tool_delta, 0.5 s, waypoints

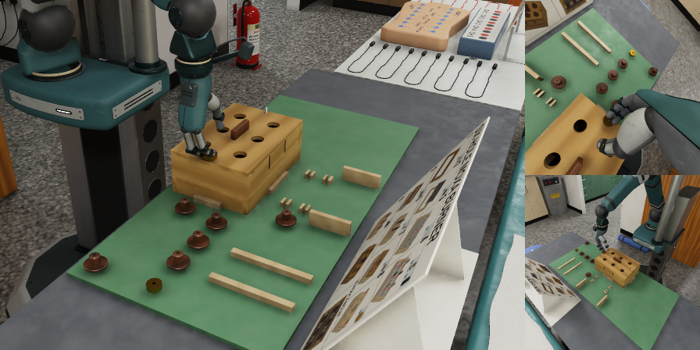R -75 513 957, 30 80 52, -40 60 -69, 39, tips 15 24 124, 25 79 126, 7 78 128. Base. Camera 664, 2 53 85, 100 -3 0

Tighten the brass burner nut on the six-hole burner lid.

R487507496500418391491t500501501i499490499m500492497 B500500500
